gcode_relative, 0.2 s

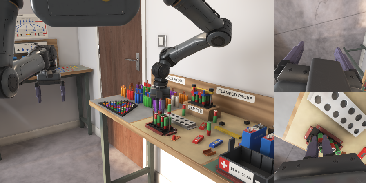R 283 -329 77, 0 0 -100, -36 -93 0, 17. L 261 187 184, 0 0 -100, 0 -100 0, 94. Base. Camera -907 2 523, 95 -17 -27, -18 -98 -2

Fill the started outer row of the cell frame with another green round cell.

T1 G91 G1 X0.0 Y0.0 Z-6.5 A0.0 B0.0 C0.0 S8.9
